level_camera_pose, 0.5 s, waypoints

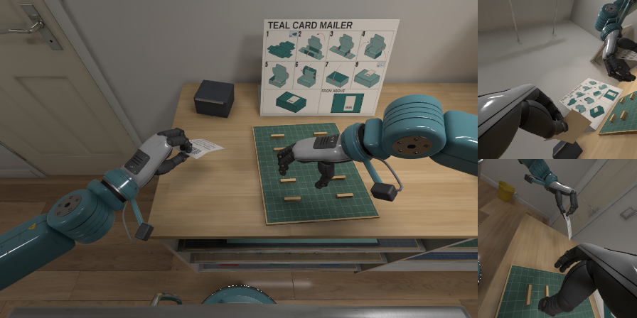R 141 406 242, 0 100 0, -88 0 47, 66, tips 15 6 124, 21 87 126, 4 87 125. L -114 368 291, 46 61 64, -35 79 -50, 0, tips 16 -37 125, 19 -46 117, 5 -46 114. Base. Head 0 54. Camera 539, 0 81 58, 100 0 0
R535601310500600500412500547066t500500500i500500500m500500500 L472592323546561564465579450000t500500500i500500500m500500500 B500500500 E500500

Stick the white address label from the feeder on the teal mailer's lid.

Rt499500500 L472592323545562564465579449000t501478492i501509494m501506495 B495386494
